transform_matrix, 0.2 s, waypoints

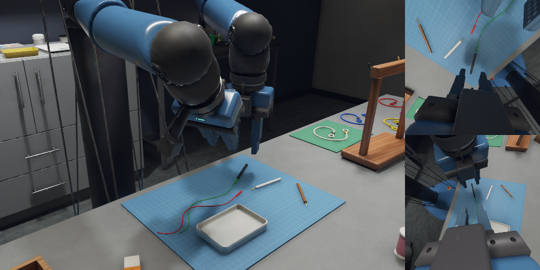R 533 -215 923, -17 63 -76, 97 23 -3, 23. L 507 -103 864, 0 0 -100, -95 -32 0, 34. Base. Camera 870 -680 1169, -59 71 -39, 77 64 0
right matrix: -0.154 0.974 -0.169 0.533 0.740 0.227 0.633 -0.215 0.655 -0.028 -0.755 0.923; gripper: 0.023
left matrix: 0.320 -0.947 -0.002 0.507 -0.947 -0.320 0.001 -0.103 -0.002 0.002 -1.000 0.864; gripper: 0.034
base: 0.000 0.000 0.000

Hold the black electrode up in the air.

right matrix: -0.205 0.961 -0.187 0.538 0.719 0.278 0.637 -0.207 0.664 -0.004 -0.748 0.921
left matrix: 0.295 -0.955 -0.002 0.509 -0.955 -0.295 0.001 -0.104 -0.002 0.002 -1.000 0.861
